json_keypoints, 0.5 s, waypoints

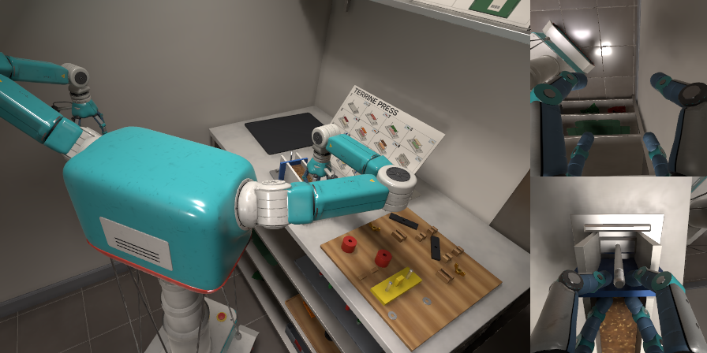R 406 -322 102, -3 0 -100, 4 100 0, 25, tips 0 -19 123, 19 0 123, 0 19 123, -18 0 123. L 250 505 189, 0 0 -100, -7 100 0, 89, tips 0 51 123, 51 0 123, 0 -51 123, -51 0 123. Base. Camera -486 -428 831, 74 25 -62, 36 -93 6
{"right": {"points": [409.6, -321.6, 221.8, 405.4, -344.2, 101.9, 407.2, -299.5, 101.7], "thumb": [0.0, -19.2, 122.7], "index": [18.7, 0.0, 122.6], "middle": [0.0, 18.9, 122.8], "ring": [-18.4, 0.0, 122.8]}, "left": {"points": [250.5, 504.4, 309.0, 246.4, 559.3, 189.2, 254.0, 450.3, 188.9], "thumb": [0.0, 51.4, 123.0], "index": [50.7, 0.0, 123.3], "middle": [0.0, -51.3, 123.2], "ring": [-51.2, 0.0, 123.2]}, "base": [0.0, 0.0, 0.000]}

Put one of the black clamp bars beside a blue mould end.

{"right": {"points": [410.3, -325.6, 262.7, 405.7, -358.5, 142.8, 408.3, -293.1, 142.6], "thumb": [0.0, -32.3, 122.7], "index": [32.6, 0.0, 123.2], "middle": [0.0, 32.6, 123.4], "ring": [-32.1, 0.0, 122.8]}, "left": {"points": [250.4, 504.4, 309.1, 246.3, 559.5, 189.3, 254.0, 450.0, 188.9], "thumb": [0.0, 51.8, 122.9], "index": [51.8, 0.0, 123.2], "middle": [0.0, -51.7, 123.1], "ring": [-51.7, 0.0, 123.1]}, "base": [-0.1, 0.0, 0.000]}
